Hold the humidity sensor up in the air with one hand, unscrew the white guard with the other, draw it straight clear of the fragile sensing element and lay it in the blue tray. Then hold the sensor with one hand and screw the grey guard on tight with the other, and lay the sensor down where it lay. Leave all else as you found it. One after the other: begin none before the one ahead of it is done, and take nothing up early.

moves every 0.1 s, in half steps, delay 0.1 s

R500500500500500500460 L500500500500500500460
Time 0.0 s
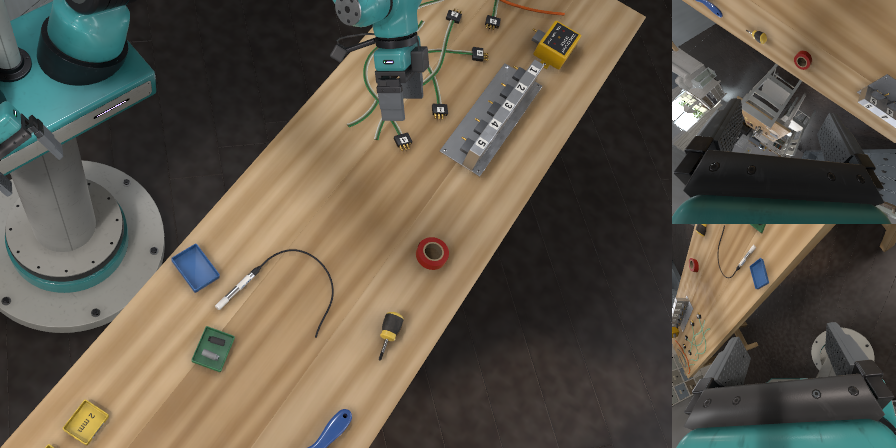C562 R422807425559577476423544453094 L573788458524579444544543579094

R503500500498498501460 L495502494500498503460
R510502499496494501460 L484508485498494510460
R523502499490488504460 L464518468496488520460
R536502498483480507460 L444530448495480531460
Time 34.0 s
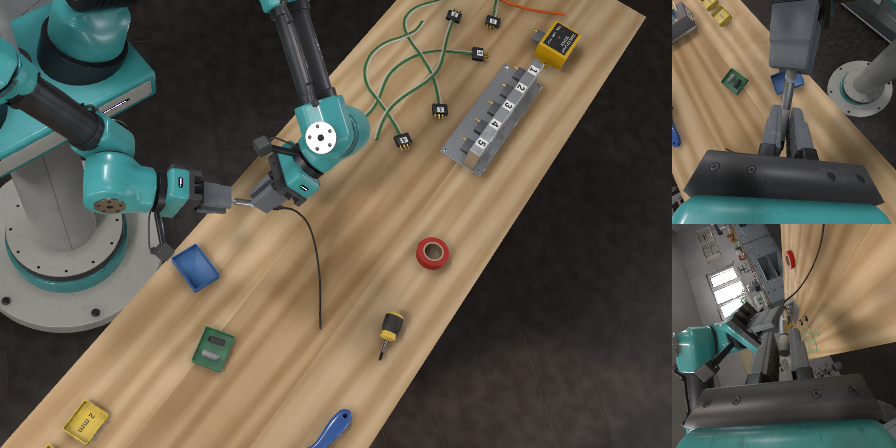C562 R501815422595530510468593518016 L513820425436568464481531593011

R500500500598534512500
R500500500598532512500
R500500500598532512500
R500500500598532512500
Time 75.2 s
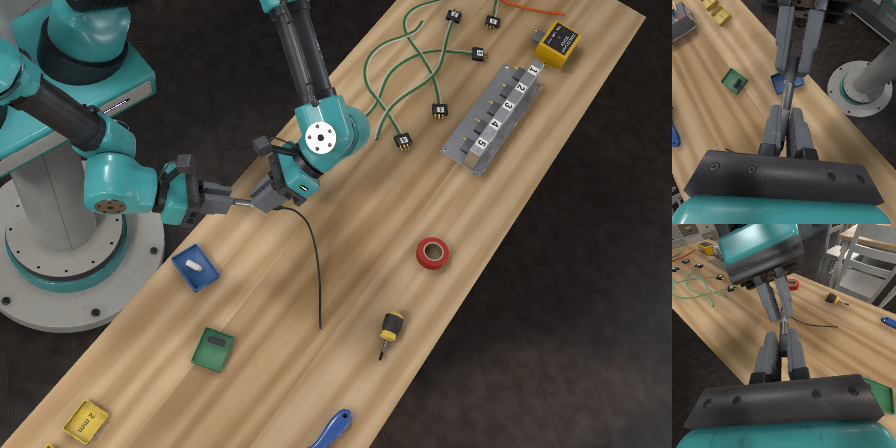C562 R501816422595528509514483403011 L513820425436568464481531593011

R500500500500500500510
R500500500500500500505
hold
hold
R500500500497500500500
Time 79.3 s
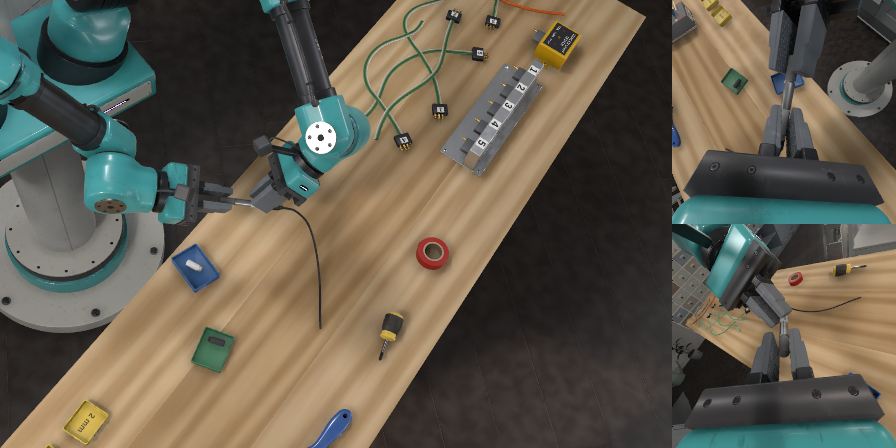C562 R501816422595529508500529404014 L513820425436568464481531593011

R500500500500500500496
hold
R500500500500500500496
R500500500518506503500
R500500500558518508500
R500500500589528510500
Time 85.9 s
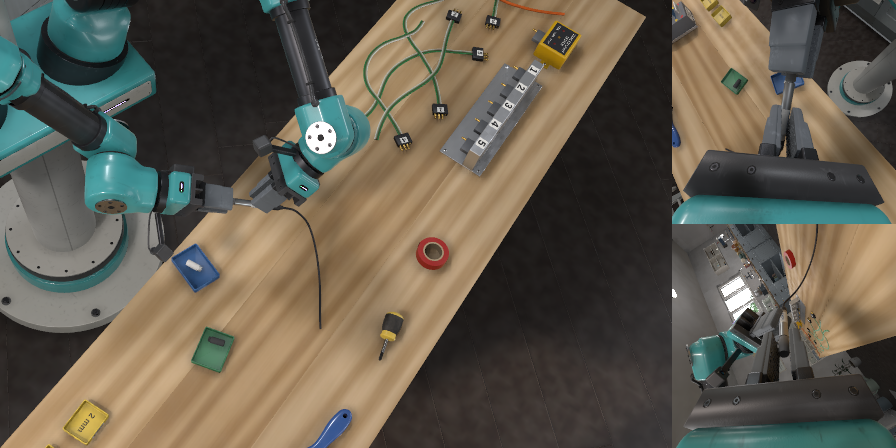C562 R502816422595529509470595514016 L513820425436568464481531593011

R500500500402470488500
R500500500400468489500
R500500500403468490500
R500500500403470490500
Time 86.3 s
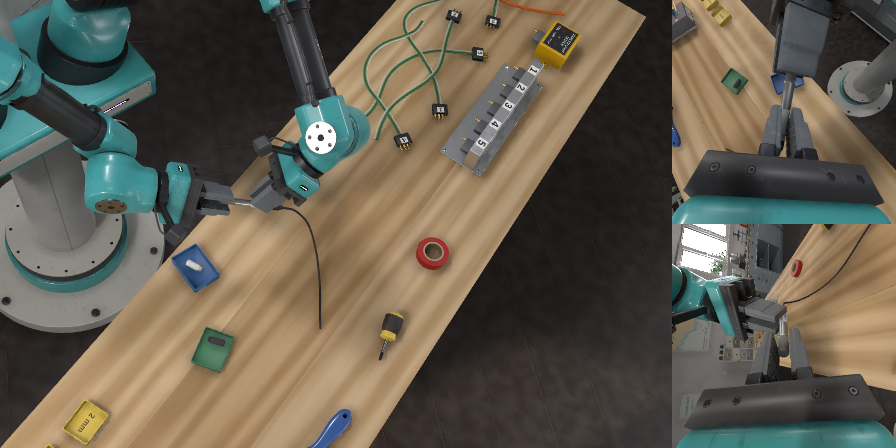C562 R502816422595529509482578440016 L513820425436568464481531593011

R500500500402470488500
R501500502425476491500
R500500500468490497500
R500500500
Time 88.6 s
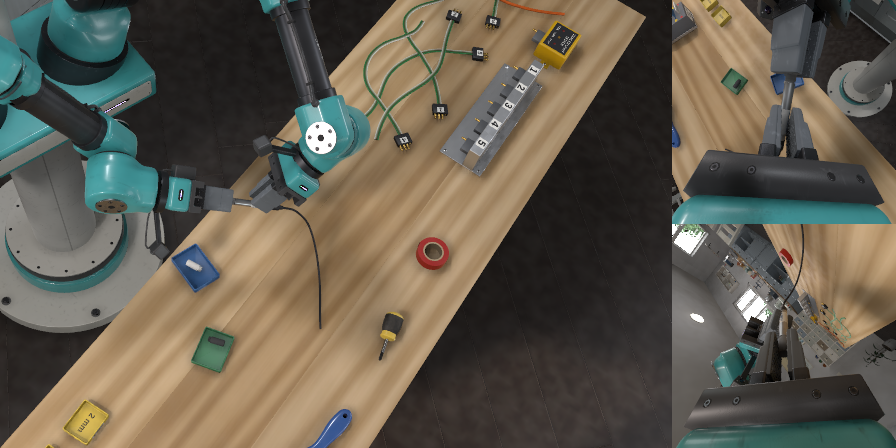C562 R502816422595529508472576559011 L513820425436568464481531593011

R500502500598530512500
R500500500600530513500
R500500500598532512500
R500500500598532512500
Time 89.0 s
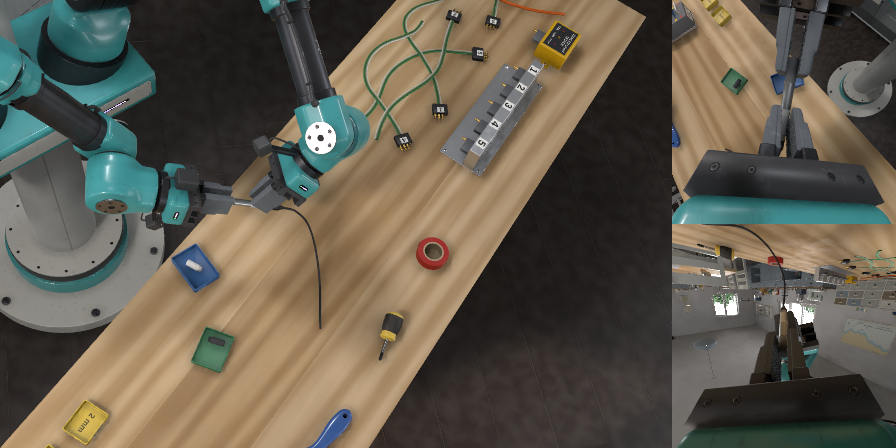C562 R502816422595529509487512598011 L513820425436568464481531593011

R500502500597530510500
R500500500598530512500
R500500500601532512500
R500500500598532512500
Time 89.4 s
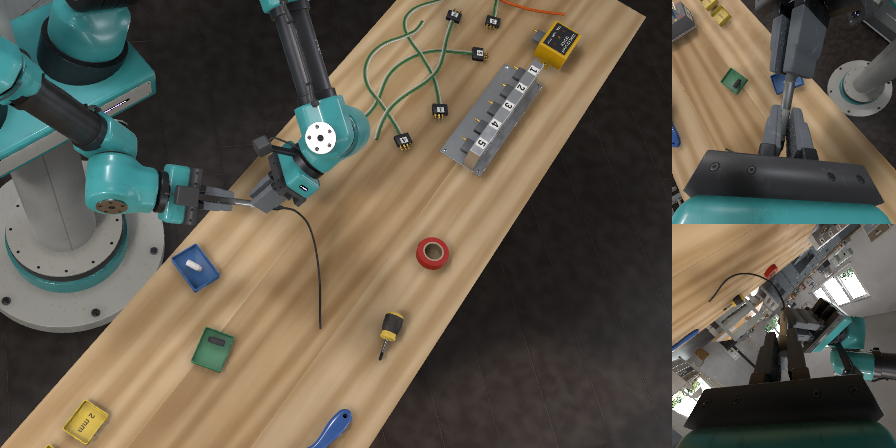C562 R502816422595529509510441580011 L513820425436568464481531593011

R500502500597530510500
R500500500598532512500
R500500500598532512500
R500500500600532511500
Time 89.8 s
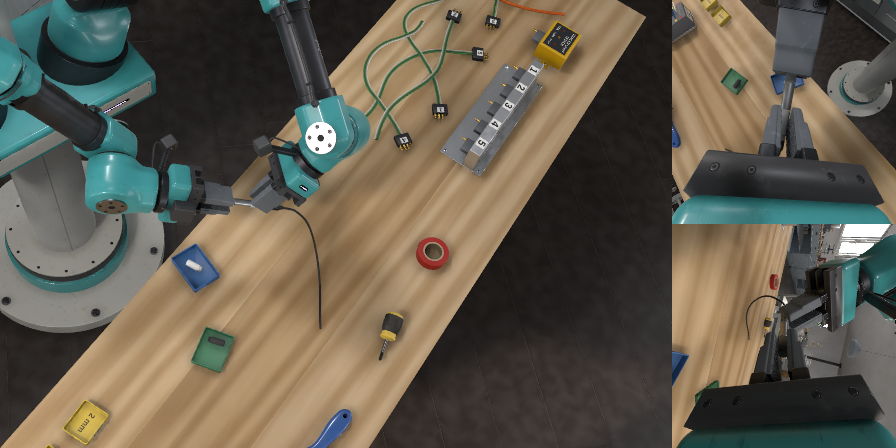C562 R502816422595529509527405515011 L513820425436568465481531593011

R500502500598532512500
R500500500597532510500
R500500500598532512500
R500500500598530512500
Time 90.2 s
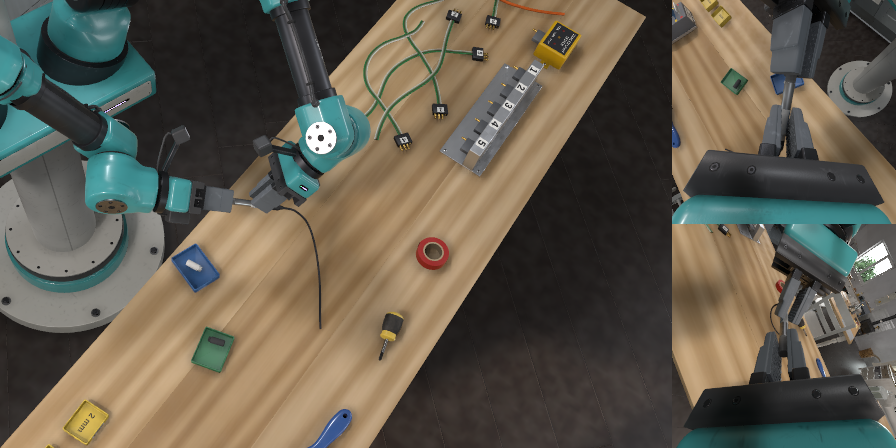C562 R502816422596528508528425440011 L513820425436568465481531593011

R500500500597530510500
R500500500587528511500
R500500500551516506500
hold
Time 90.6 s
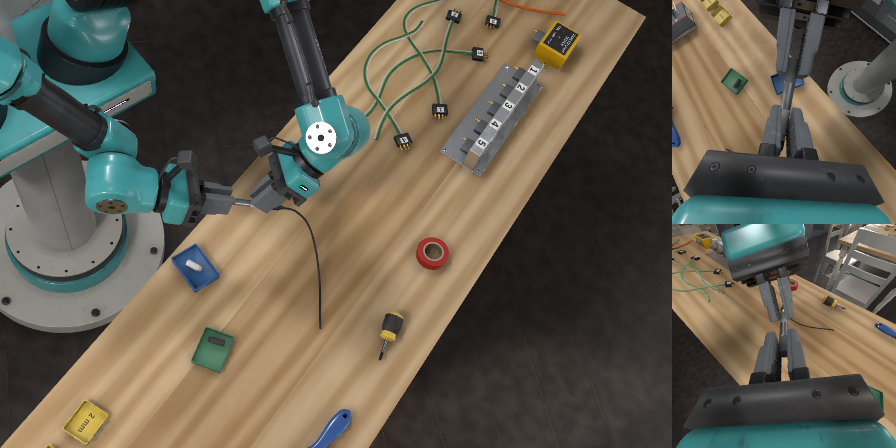C562 R502816422595529509515480403011 L513820425436568464481531593011

hold
R500500500500500500510
R500500500500500500505
R500500500497500500500
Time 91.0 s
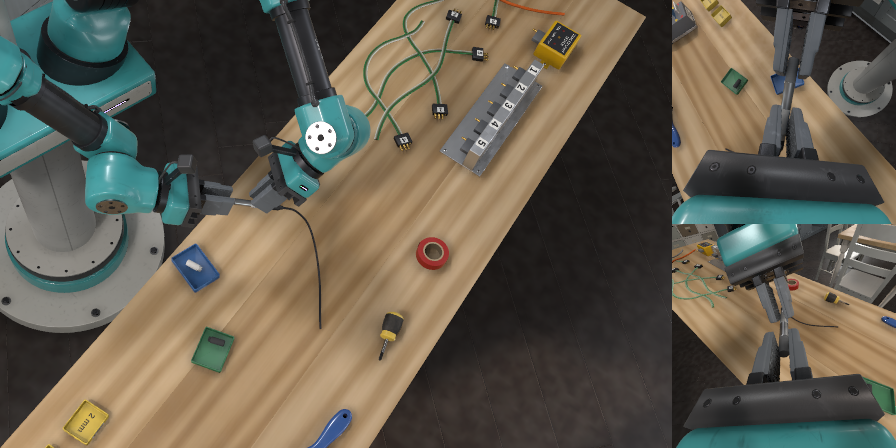C562 R502816422595529509514483402019 L513820425436568464481531593011

R500500500470490497500
R500500500432478493500
R500500500409472490500
R500500500402470488500
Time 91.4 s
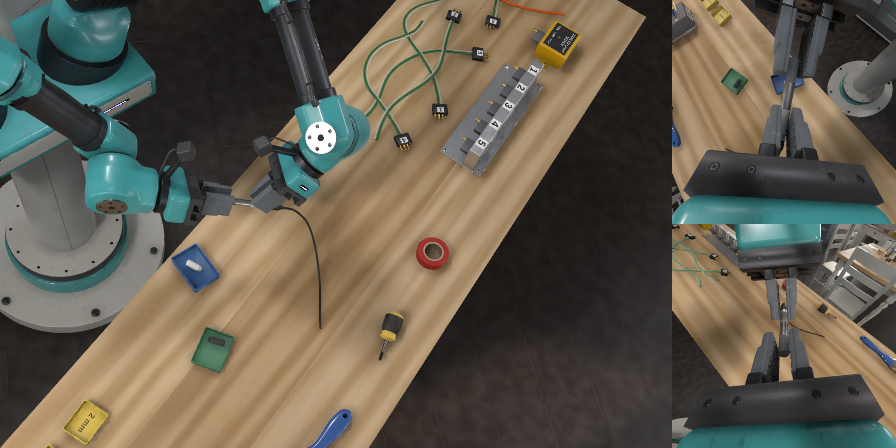C562 R502816422595529509522451416016 L513820425436568464481531593011

R500500500403468490500
R500500500401468491500
R500500500403470490500
R500500500402470488500
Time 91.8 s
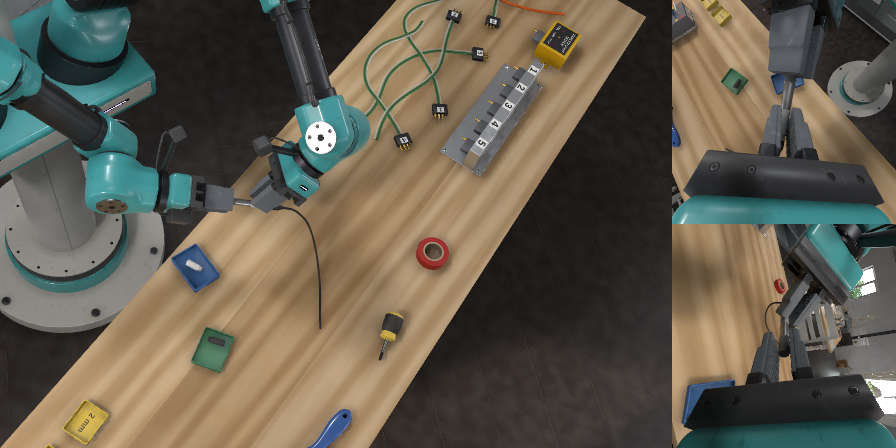C562 R502816422595529509530407478016 L513820425436568464481531593011

R500500500402468488500
R500500500403468490500
R500500500403470490500
R500500500403470490500
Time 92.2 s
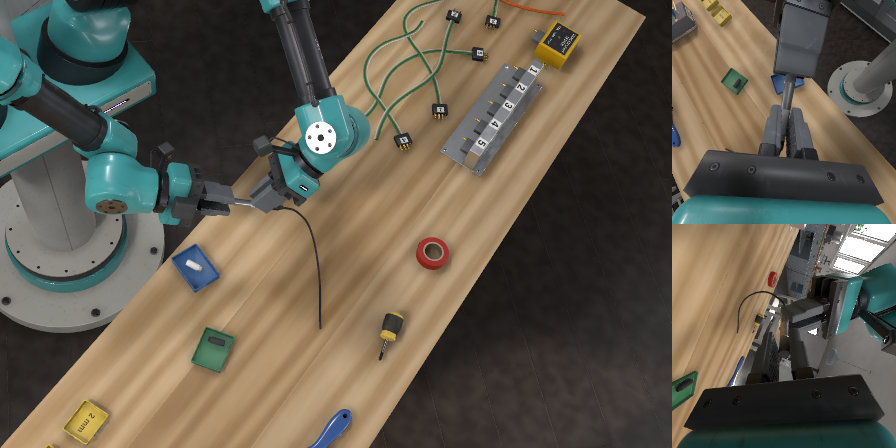C562 R502816422595529509520417553016 L513820425436568464481531593011

R500500500411472490500
R500500500447482494500
hold
hold
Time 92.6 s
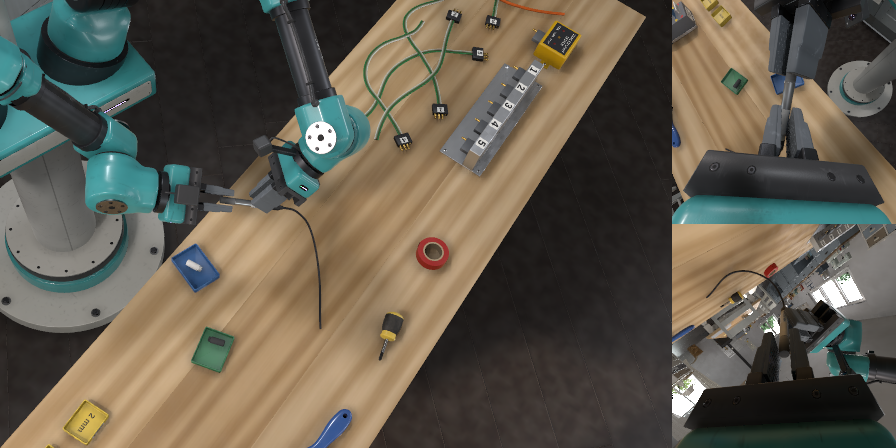C562 R502816422595529509505454589016 L513820425436568464481531593011

R500500500500500500493
hold
R500500500500500500495
hold
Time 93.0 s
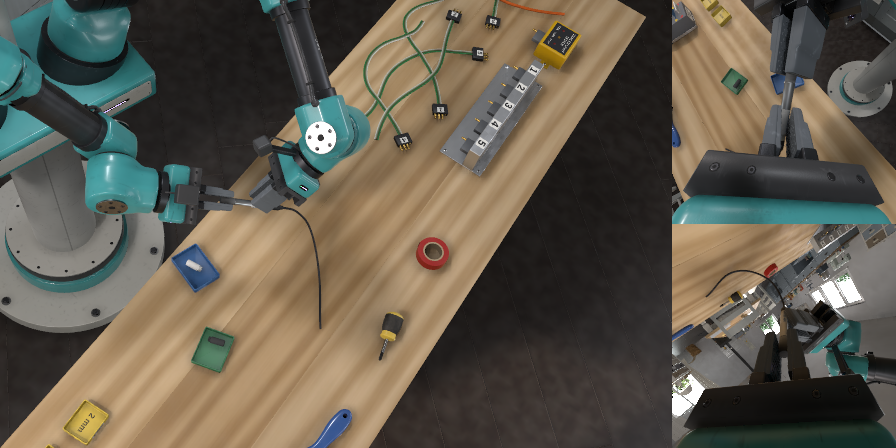C562 R502816422595529509505455589011 L513820425436568464481531593011

R500500500508504501500
R500500500542514505496
R500500500573522507500
R500500500586526510500
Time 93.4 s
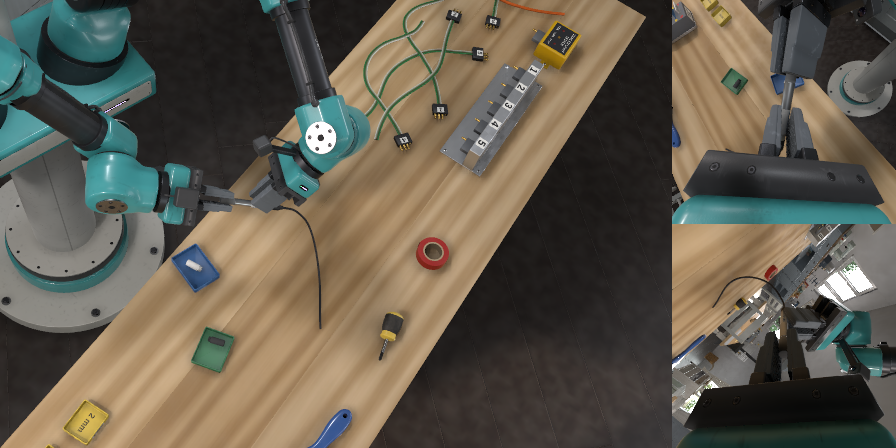C562 R502816422595529509512437577011 L513820425436568464481531593011

R500500500589528510500
R500500500587528511500
R500500500587528511500
R500500500589528510500
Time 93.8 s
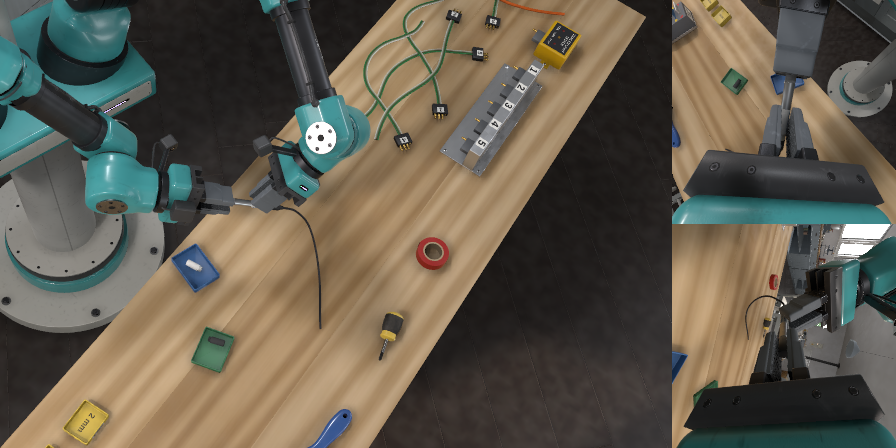C562 R502816422595529509527405518011 L513820425436568464481531593011

R500500500587528511500
R500500500579526511500
R500500500569522509500
R500502500568522507500
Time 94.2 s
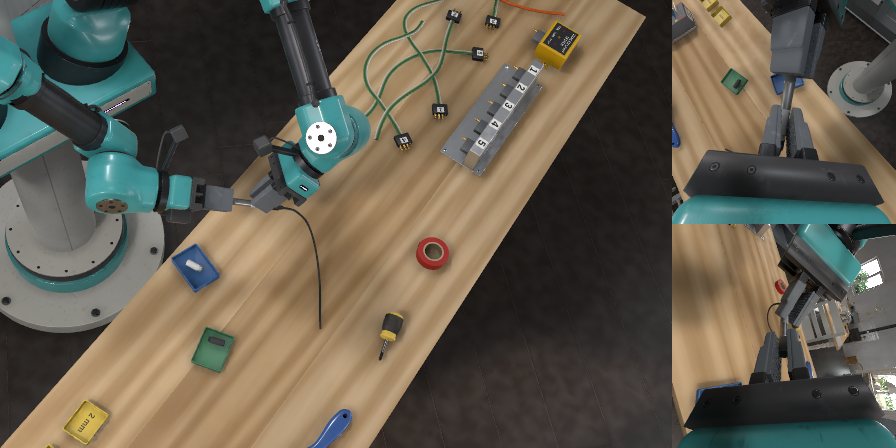C562 R502816422595529509530416454011 L513820425436568465481531593011

R500502500565522507500
R500500500565520507500
R500500500565520507500
R500500500566520508500
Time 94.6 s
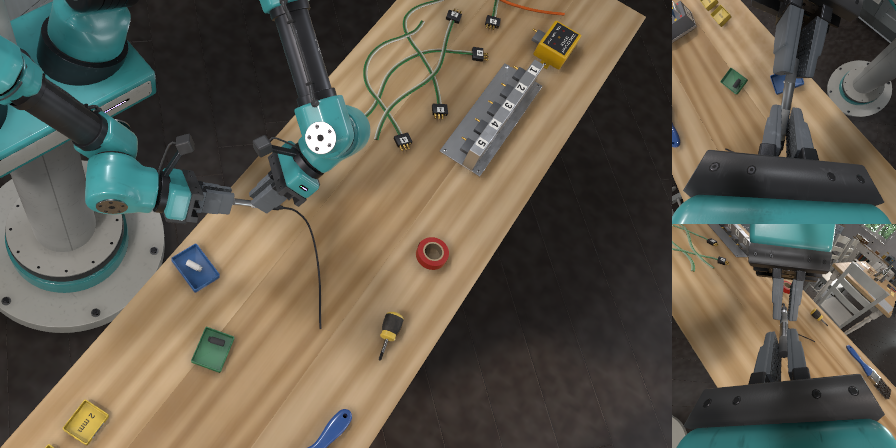C562 R502816422596528509522451416012 L513821425436568465481530593011

R500500500559518507500
R500500500535510504500
hold
hold
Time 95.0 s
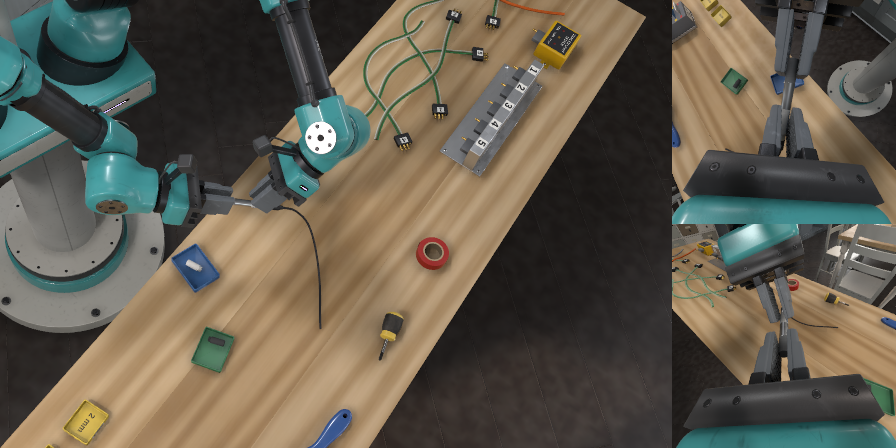C562 R502816422595528509514483403011 L513820425436568464481531593011

R500500500500500500529
hold
hold
hold
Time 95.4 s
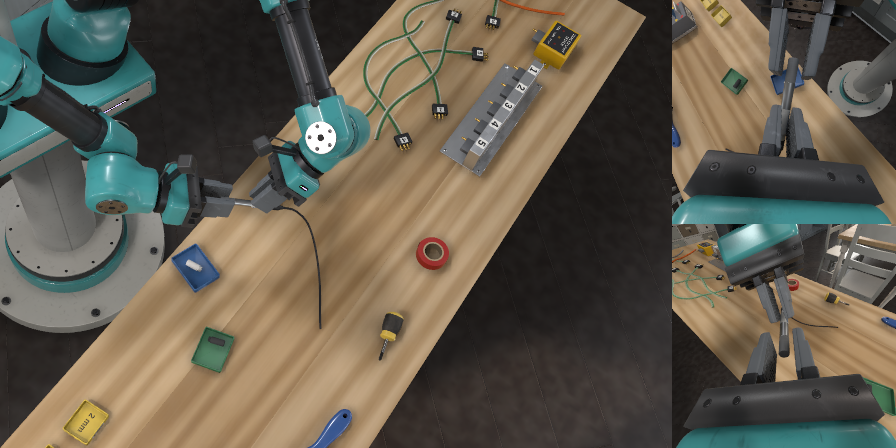C562 R502816422595528509514483403028 L513820425436568464481531593011

hold
hold
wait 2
R494498500498500501500
R483496499496500501500
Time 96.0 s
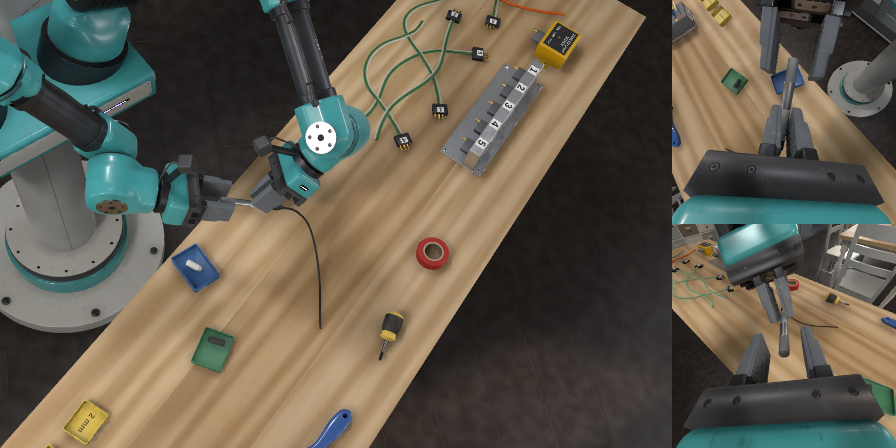C562 R502816422595529509514483403040 L514820425436568464481531593011

R468490497492498499500
R454484493485496498500
R444480491479492497500
R441478488468488497500 L499504493504494499500
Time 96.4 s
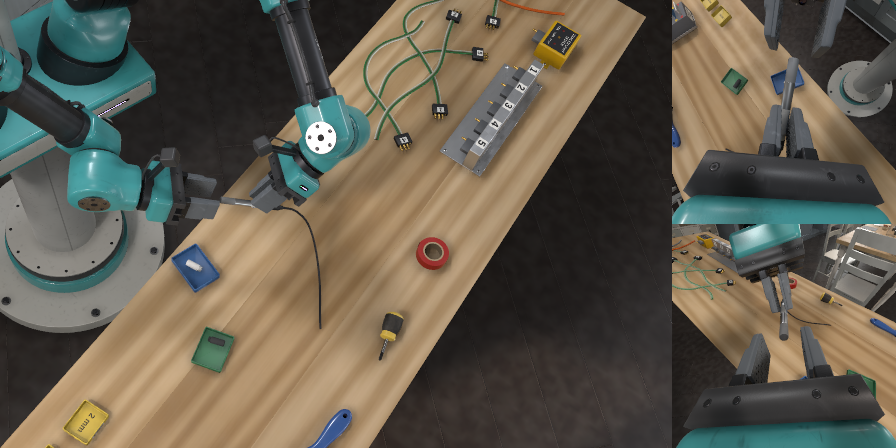C562 R494813421595529508516474405040 L514820425436568464481531593011

R444474485454486496500 L497510481509488498500
R456476483454486496500 L496522466514476495500
R467482487463488495500 L495538451523462493500
R482492492479492497500 L494554444530452492500
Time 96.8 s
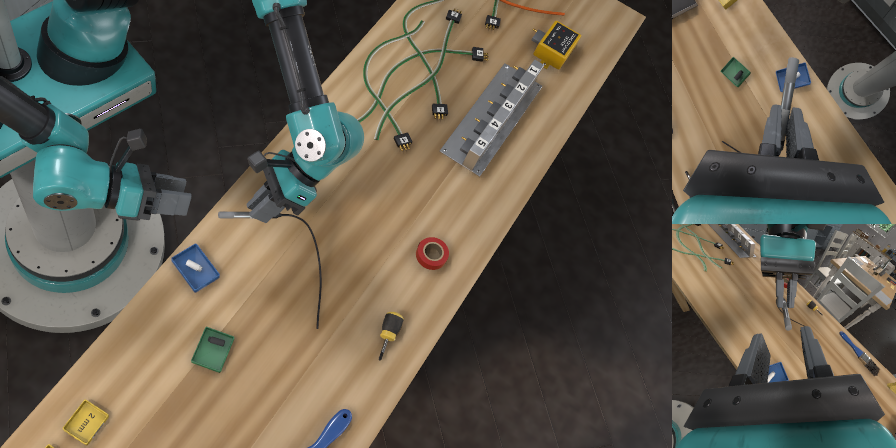C562 R483808418595529508524445420040 L513824419443573462469523592011

L496566447532448491500
L497580454532448491500
L498586464530452489500
L497584473525460492500
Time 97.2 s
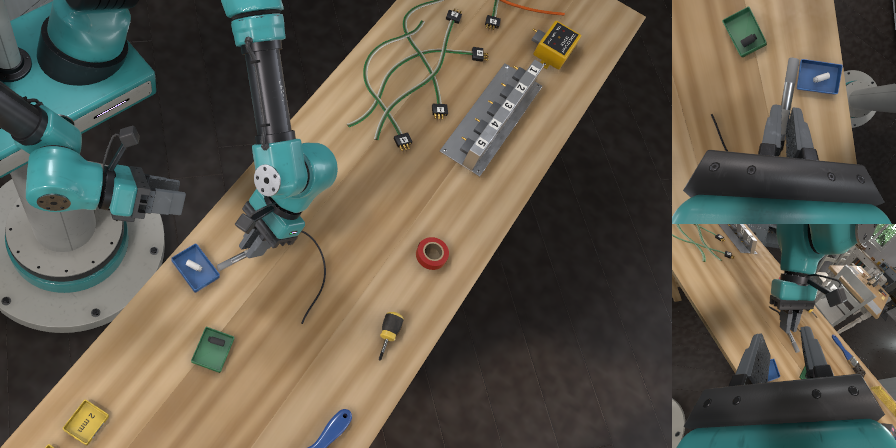C562 R481807418595529509525440424040 L512839409462585463437505578011

L493576480519470494500
L492560485510482496500
L492548488
L493534492
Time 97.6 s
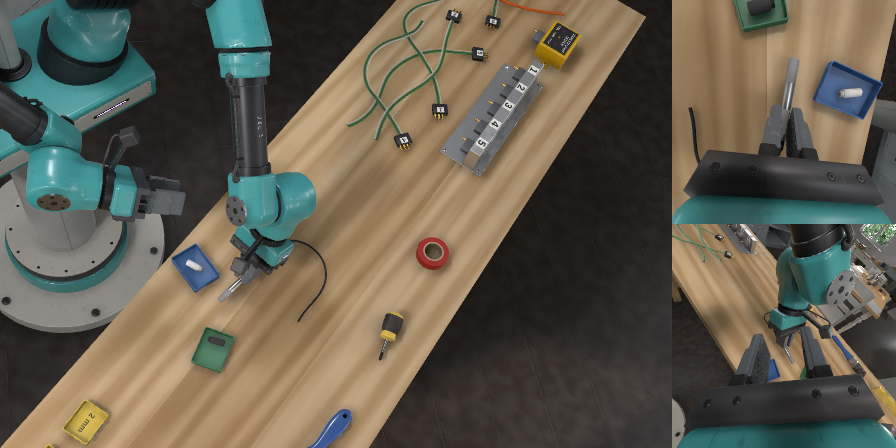C562 R481807418595529509525441424040 L510855405472590467424500565011

L496524495
L499516498
L500510500
hold
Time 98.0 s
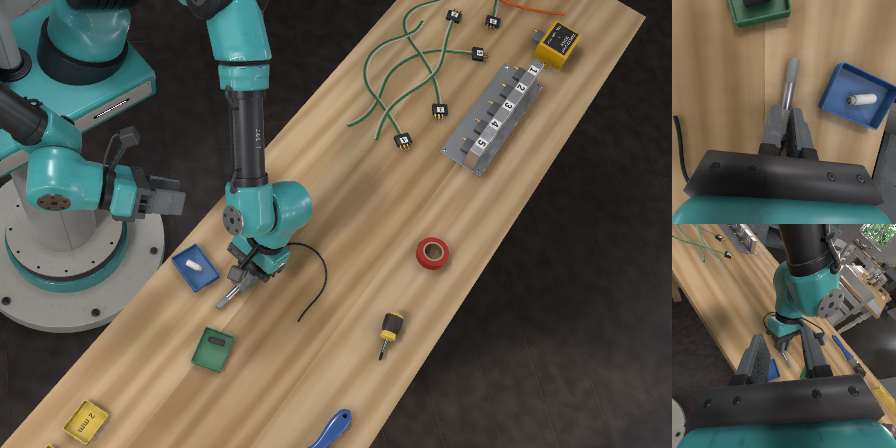C562 R481808418595529509525441424040 L510860404472590467424500565011

hold
L500502500502500499513
hold
hold
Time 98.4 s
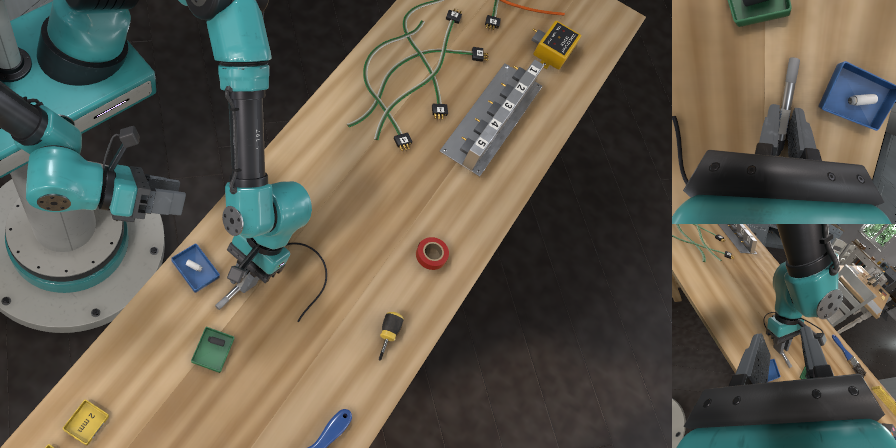C562 R481808418595529509525441423040 L510860404472590467424500565019

hold
hold
hold
L500496500
L500488500
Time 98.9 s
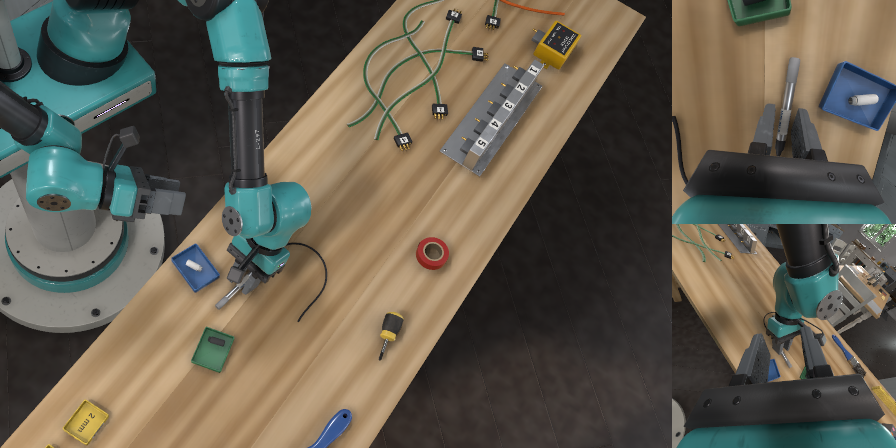C562 R481808418595529509525441423040 L510860404472590468424500565024

L500474500500500500526
L502454499
L500438500
L500428500
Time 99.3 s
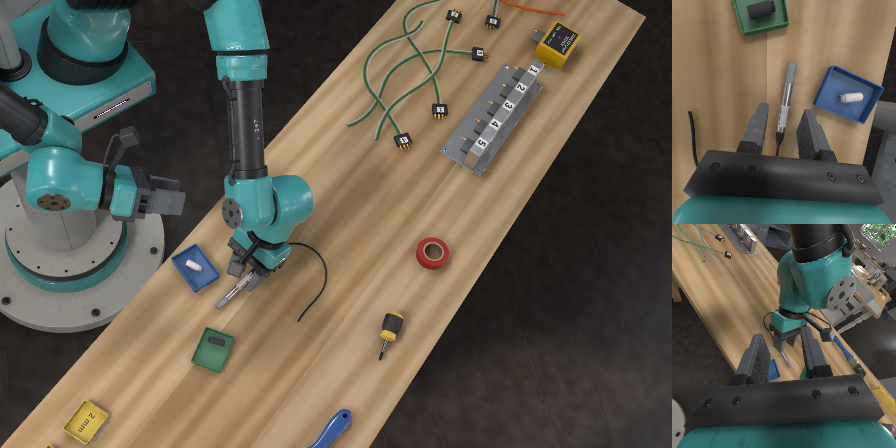C562 R481808418595529509525441423040 L510852404472590467424500565042

L500426500
L500442500
L499466498
L499484498
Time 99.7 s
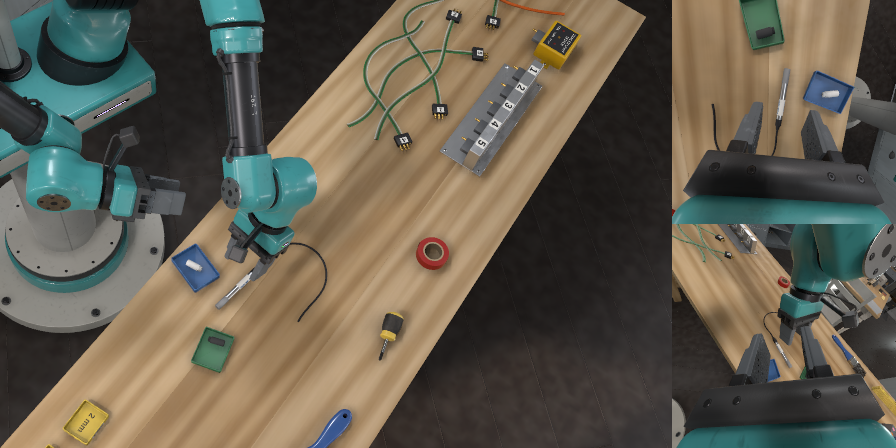C562 R481808418595529509525441423040 L510839404473591468424500565050

L500494500
hold
hold
hold
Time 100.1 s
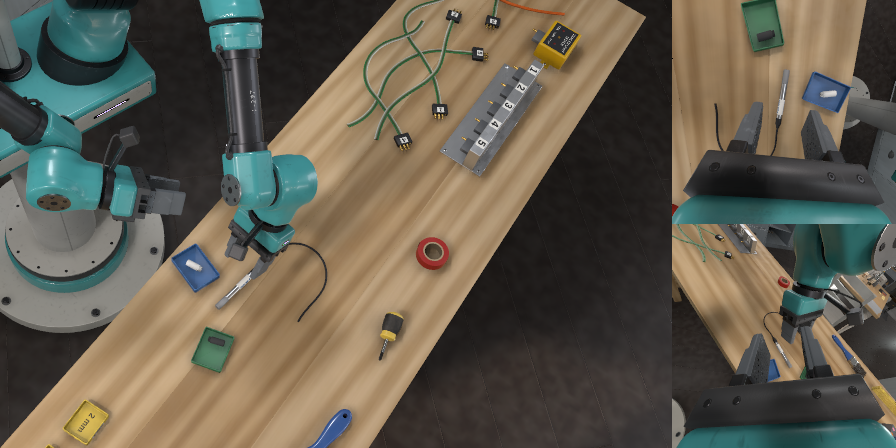C562 R481808418595529509525441423040 L510837404472590468424500565050

hold
hold
hold
hold
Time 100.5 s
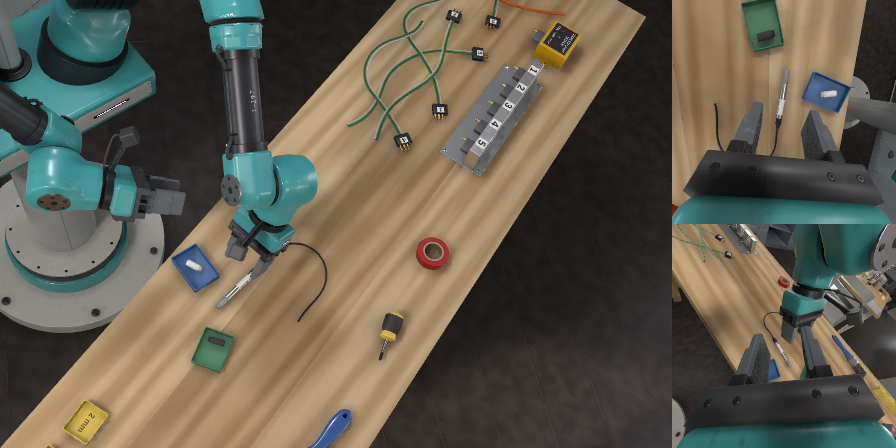C562 R481808418595529509525441423040 L510837404472590468424500565050

hold
hold
hold
hold
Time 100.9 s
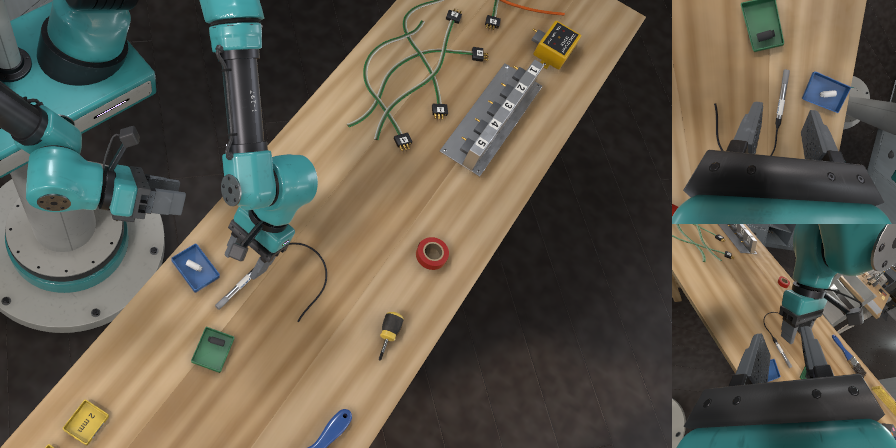C562 R481808418595529509525441423040 L510837404472590468424500565050

done
